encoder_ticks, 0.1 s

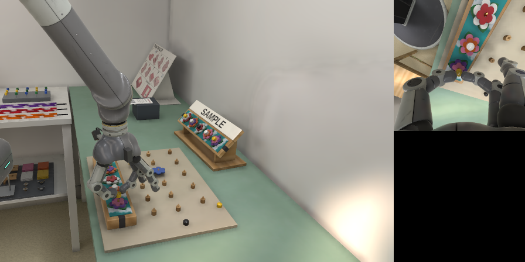R joints -8 13 1 133 -8 37 -37, 442 64 80, 3 2 -100, 82 57 4, 8, tips 0 -18 158, 30 94 176, 0 14 160, -30 96 176. Torso joints 707. Base. Camera 512 -727 585, 14 92 -38, 99 -13 7
1958,2196,2060,3562,1954,2471,1630,8,0,-18,158,30,94,176,0,14,160,-30,96,176,707,0,0,2048

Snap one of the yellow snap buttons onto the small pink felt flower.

1958,2205,2060,3564,1958,2458,1634,0,0,-12,155,30,94,177,0,6,156,-30,96,176,707,0,0,2048
